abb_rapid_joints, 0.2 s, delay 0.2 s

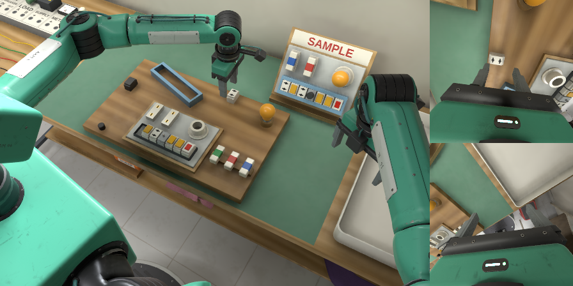R joints 111 56 -104 95 -78 92 -126, 604 -361 218, 0 1 -100, -28 -96 -1, 110. L joints 86 18 -87 71 86 -91 -26, 701 74 92, 0 0 -100, -98 -19 0, 54. Torso joints 567. Camera 68 -448 942, 43 40 -81, 64 -77 -4
T_ROB_R: MoveAbsJ [111.4,56.2,-104.4,95.1,-78.0,92.2,-126.1], vmax, fine, tool0;
T_ROB_R: g_MoveTo 110.0;
T_ROB_L: MoveAbsJ [86.0,18.3,-86.9,70.9,85.7,-90.6,-26.3], vmax, fine, tool0;
T_ROB_L: g_MoveTo 53.9;
Set_torso [567.3];

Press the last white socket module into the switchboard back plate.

T_ROB_R: MoveAbsJ [111.4,56.2,-104.3,95.2,-77.9,92.2,-126.1], vmax, fine, tool0;
T_ROB_L: MoveAbsJ [85.1,15.9,-87.1,66.0,84.4,-89.1,-28.8], vmax, fine, tool0;
